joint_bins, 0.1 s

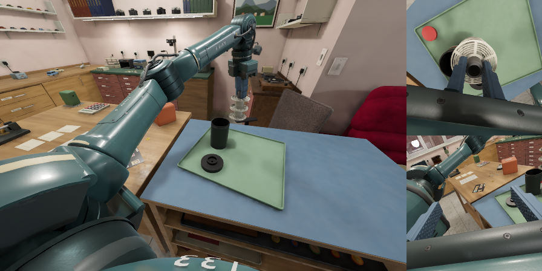R joints 28 30 12 140 -65 78 -7, 282 -108 1192, 5 100 -7, 100 -5 -8, 110. L joints 105 24 -78 43 -92 103 -10, 629 240 1142, 16 -8 -98, -51 -86 -1, 24. Torso joints 376. Base. Camera 100 51 1320, 66 47 -58, 58 -82 0

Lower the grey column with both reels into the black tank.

128 128 128 128 128 128 128 255 128 128 128 127 128 128 128 44 128 124 139 128
